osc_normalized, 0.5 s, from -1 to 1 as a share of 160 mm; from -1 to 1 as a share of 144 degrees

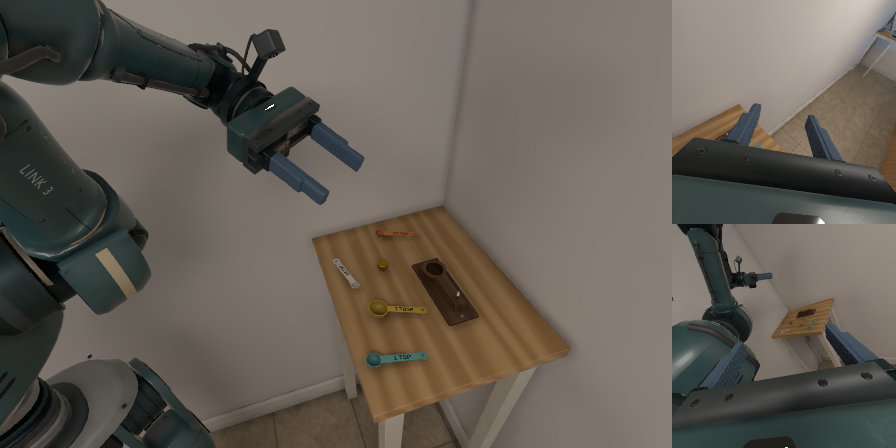R 288 -95 365, -1 99 -12, 94 -3 -33, 110. L 270 441 414, 90 9 -44, 7 -100 -5, 63. Base. Camera 505 186 631, -53 55 -64, 77 64 -8

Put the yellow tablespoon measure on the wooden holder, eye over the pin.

[0.000, 0.000, 0.000, 0.000, 0.000, 0.000, -1.00, 0.015, 0.323, -0.738, -0.077, 0.138, 0.077, 0.09, 0.000, 0.000, 0.000]
